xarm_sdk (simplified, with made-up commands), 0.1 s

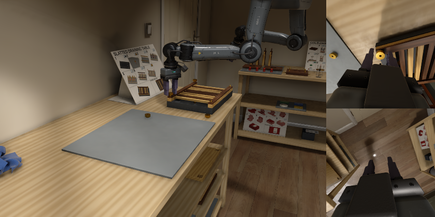R 408 -378 144, 29 -20 -94, -10 -98 18, 40. L 391 419 79, 0 0 -100, -32 -95 0, 40. Base. Camera -403 1560 469, 56 -76 -32, -80 -59 0
right.set_servo_cartesian([407.9, -377.6, 143.5, 169.3, -17.8, -2.8])
right.set_gripper_position(362)
left.set_servo_cartesian([390.6, 419.2, 78.8, -179.9, -0.1, -18.6])
left.set_gripper_position(358)
base.move(0.0, 0.0, 0.0)

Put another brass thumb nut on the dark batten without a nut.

left.set_servo_cartesian([391.1, 420.2, 83.8, -179.8, -0.1, -18.6])
base.move(-0.1, 0.2, 0.0)
